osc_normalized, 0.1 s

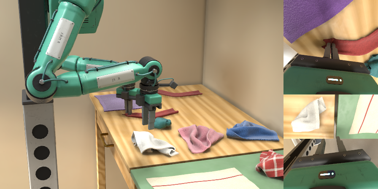R 253 -398 297, -2 1 -100, 18 -98 -1, 38. L 305 125 157, 1 0 -100, 76 -65 1, 4. Base. Camera -136 -1748 846, 25 92 -30, 97 -26 0

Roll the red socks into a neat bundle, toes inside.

[0.000, 0.000, 0.000, 0.000, 0.000, 0.000, 0.30, -0.012, 0.008, 0.002, 0.000, 0.000, 0.000, 0.63, 0.000, 0.000, 0.000]
